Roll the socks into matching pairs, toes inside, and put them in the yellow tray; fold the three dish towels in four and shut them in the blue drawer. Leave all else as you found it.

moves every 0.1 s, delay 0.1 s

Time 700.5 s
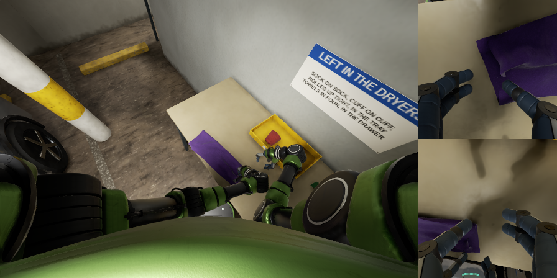C563 R581726324483598491579508440042t500469646i512529647m488528646e556655248 L549733302499600499459500591041t500530646i512472647m488471647e480647259 E500563

L504498494
hold
hold
hold
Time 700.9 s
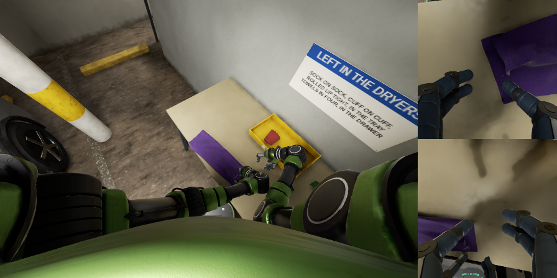C563 R584727322482598492579509439042t500469646i512529647m488528646e556656249 L552733300498600500460499592041t500530646i512472647m488471647e482648260 E500563

hold
hold
hold
hold
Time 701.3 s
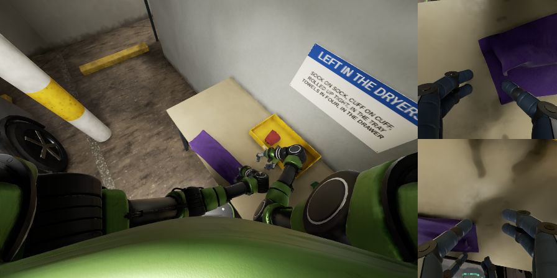C563 R581726324482598491579509440042t500469646i512529647m488528646e555656249 L549733301499600499460500591041t500530646i512472647m488471647e481647260 E500563

R499499497500500499500 L497500497
R498498497500501498500 L492501497501501500500
R496497497499502497500 L487503496502501500500
R495497496499502496500 L483504494503502500500
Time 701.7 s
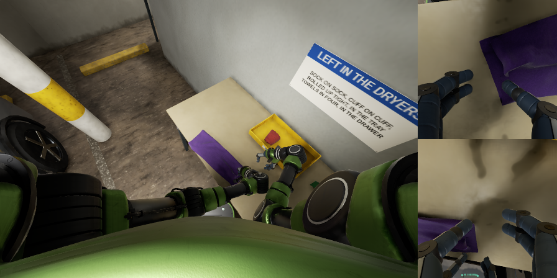C563 R584727322483598491579508439042t500469646i512529647m488528646e556656248 L551734300498600500460499592041t500530646i512472647m488471647e481648259 E500563

R495496494499502496500 L482505492504502500500
R495497493499502496500 L482505492504502501500
R496497494499502496500 L484504493503502501500
R497497495499502497500 L487503494
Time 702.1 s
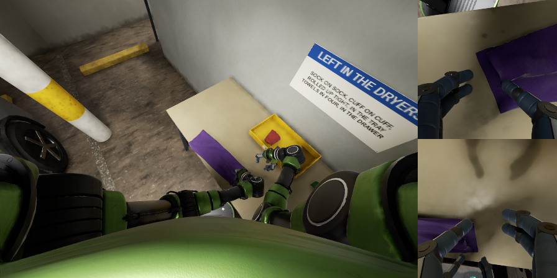C563 R580725322487599490578504437042t500469646i512529647m488528646e553656247 L543734299498600504462496592041t500530646i512472647m488471647e474650257 E500563

L491502496501501500500
hold
hold
hold
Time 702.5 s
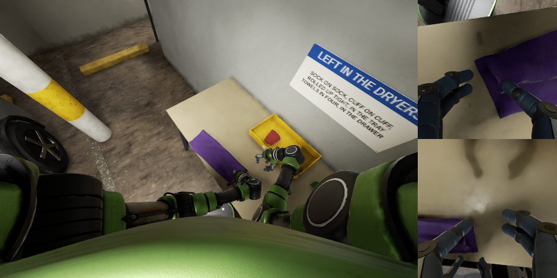C563 R580725321489599489577502436042t500469646i512529647m488528646e552656246 L541735299498600505463494593041t500530646i512472647m488471647e471651256 E500563

hold
L497502498
L496504496500499500500
L494508495500498500500
L493510494500497499500
L493512495499497499500
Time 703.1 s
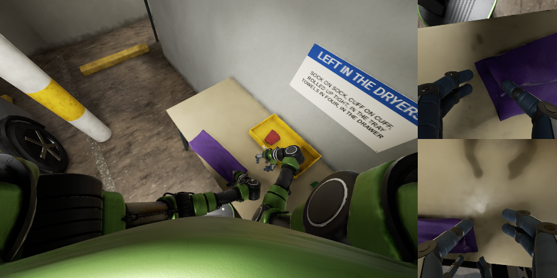C563 R580725321489599489577502436042t500469646i512529647m488528646e551656245 L540736298498600505462494592041t500530646i512472647m488471647e470651256 E500563

L494513495499497499500
L496513497499497500500
L498512498499498500500
L499511499
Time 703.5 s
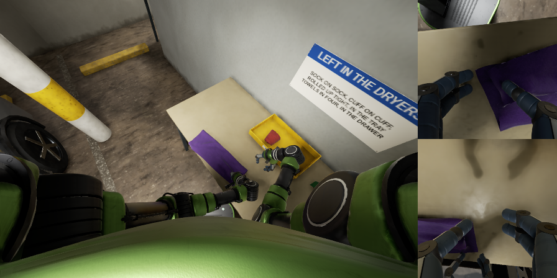C563 R580725321489599489577502436042t500469646i512529647m488528646e552656245 L538741297498600504459496591041t500530646i512472647m488471647e471651256 E500563

L498510500
L498508500499500499500
L498505500
hold
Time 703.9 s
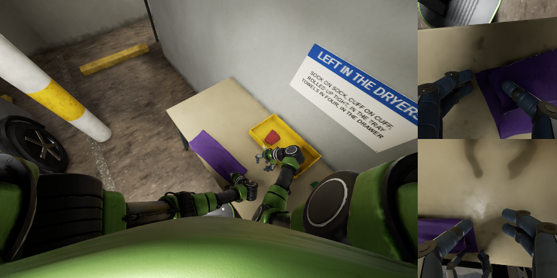C563 R580725321489599489577502436042t500469646i512529647m488528646e551656245 L538744297498600503458496591041t500530646i512472647m488471647e472650257 E500563

L499501499
hold
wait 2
L499500500501500500500t500496500i500504500m500504500
Lt500495500i500505500m500505500
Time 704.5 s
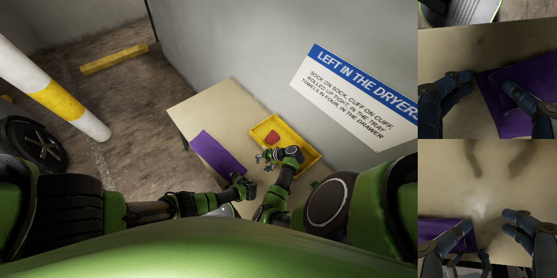C563 R580725321489599489577502436042t500469646i512529647m488528646e552656245 L538745297499600502458497591041t500530646i512472647m488472647e472650257 E500563

L498500501t500495500i500505500m500505500
L498500501501500501500t500495500i500505500m500505500
L498500501t500495500i500505500m500505500
L498500501502500501500t500495500i500505500m500505500
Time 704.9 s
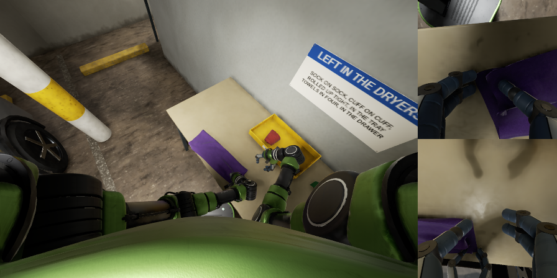C563 R580725321489599489577502436042t500469646i512529647m488528646e551656245 L538745297498600503458496591029t500524646i512477647m488477647e472650257 E500563

L498500501t500495500i500505500m500505500
L498500501t500495500i500505500m500505500
L498500501t500495500i500505500m500505500
L498500501501500500500t500495500i500505500m500505500
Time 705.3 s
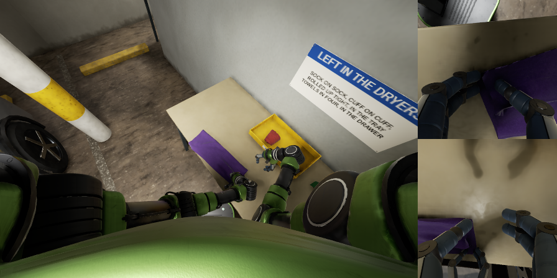C563 R580725321489599489577502436042t500469646i512529647m488528646e551656245 L538745298498600505458495591018t500518646i512483647m488483646e473650257 E500563

L498500501502500501500t500495500i500505500m500505500
L498500501t500495500i500505500m500505500
L498500501t500494500i500505500m500505500
L498500501t500494500i500505500m500505500
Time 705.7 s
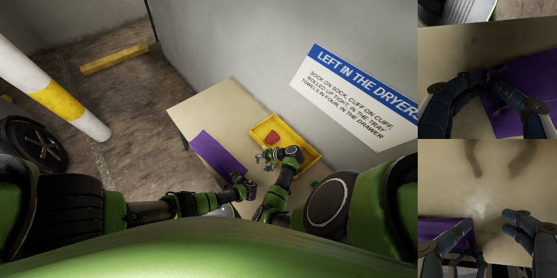C563 R580725321489599489577502436042t500469646i512529647m488528646e552656245 L537745299497600506458493591007t500513646i512488647m488488647e473650257 E500563

L498500501501500500500t500494500i500505500m500505500
L498500501t500494500i500505500m500505500
L498500501501500500500t500494500i500505500m500505500
L498500501501500500500t500498499i500506499m500506499
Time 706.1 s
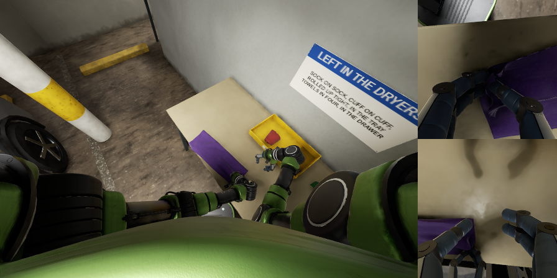C563 R580725321489599489577502436042t500469646i512529647m488528646e552656245 L537745299497600507458492591000t500508647i512492647m488491647e473650257 E500563

Li500507499m500507499
Lt500495498i500504498m500504498
Lt500486494i500509496m500509496
Lt500477488i500515492m500515492
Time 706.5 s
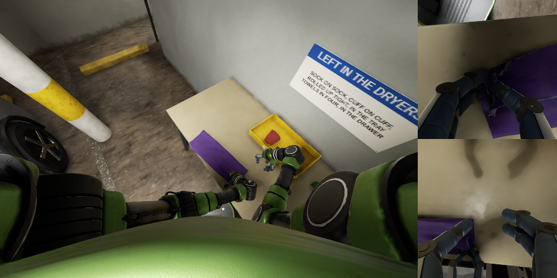C563 R580725321489599489577502436042t500469646i512529647m488528646e551656246 L537744300497600508458492591000t500509647i512494648m488493648e473650257 E500563

Lt500473485i500519490m500520490
Lt500474485m500519490
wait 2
R496500499 L499499499502500498500
R492500498 L499498499504500495500
R487501497 L498496498506500492500
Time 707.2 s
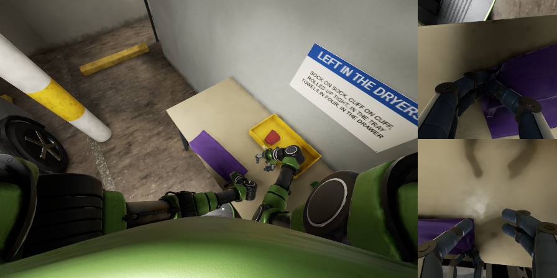C563 R580725321489599489577502436042t500469646i512529647m488528646e551656245 L537745300497600508458492591000t500506646i512494647m488494647e473650257 E500563

R483501496 L497495498508501489500
R480503495501500499500 L497494498509501487500
R478504495502500499500 L497495498509501486500
R477506495503500499500 L498495498508501488500
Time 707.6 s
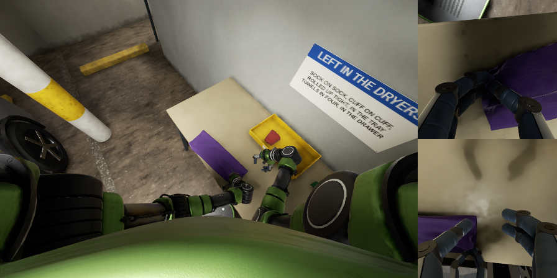C563 R575725320489599490577502436042t500469646i512529647m488528646e550655243 L537743300507599515458489590000t500506646i512494647m488494647e465653254 E500563

R477507495505500498500 L498496498507501490500
R476510494505501498500 L499497498506500492500
R477512494506501498500 L499498497505500492500
R477514494506501498500 L499498497505500492500
